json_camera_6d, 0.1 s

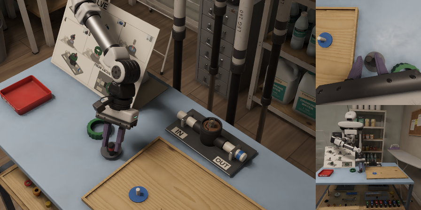R -134 115 1281, -20 93 32, -89 -31 32, 31. Base. Camera 1018, -1 -73 -69
{"arm": {"position": [-0.134, 0.115, 1.281], "rotation": [-0.399, 0.218, -0.891, -0.894, -0.309, 0.324], "gripper": 0.031}, "base": [0.000, 0.000, 0.000]}

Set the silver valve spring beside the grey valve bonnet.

{"arm": {"position": [-0.121, 0.084, 1.271], "rotation": [-0.378, 0.225, -0.898, -0.905, -0.293, 0.307], "gripper": 0.031}, "base": [0.000, 0.000, 0.000]}
